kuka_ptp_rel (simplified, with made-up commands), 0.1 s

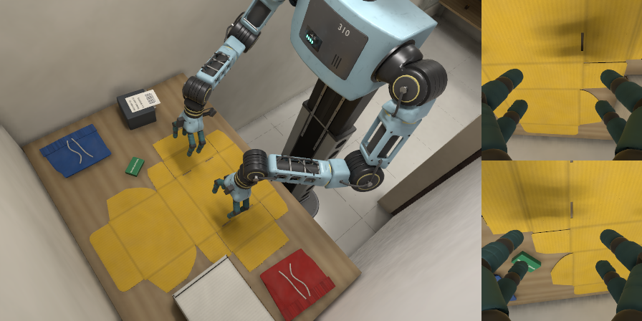R joints 8 19 -28 99 18 -81 -61, 455 -147 148, 24 10 -97, -2 100 10, 75, tips 19 -45 131, 19 46 131, -19 46 131, -19 -46 131. L joints 10 15 -33 97 15 -82 -57, 455 105 148, 24 -10 -97, 3 100 -9, 76, tips 19 46 131, 19 -46 131, -19 -46 131, -19 46 131. Torso joints 923. Base. Camera 758 410 1129, -37 -35 -86, -82 56 12

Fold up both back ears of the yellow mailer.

R: PTP_REL {A1 -0.10, A2 0.07, A3 0.03, A4 0.15, A5 0.01, A6 0.00, A7 0.01}
R: GRIP(75.2)
L: PTP_REL {A1 -0.06, A2 0.01, A3 -0.03, A4 0.13, A5 -0.06, A6 -0.04, A7 0.06}
L: GRIP(76.1)
SET_base({forward 19.6, left 0.2, turn_left 0.81})
